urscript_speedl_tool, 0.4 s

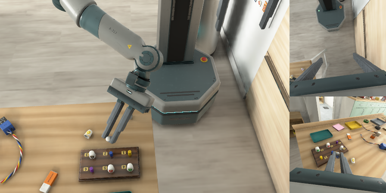R -104 735 404, -45 66 -60, -82 -5 57, 18. L 295 548 689, 0 100 0, 100 0 7, 128. Camera 797, 0 80 60, 100 0 0

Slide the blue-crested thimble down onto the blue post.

speedl(in_tool([0.012, -0.038, 0.032, 0.01, 0.58, 0.08]), a=5) # right
rq_move(255) # right
speedl(in_tool([0.000, 0.000, 0.000, 0.00, 0.00, 0.00]), a=5) # left
rq_move(0) # left
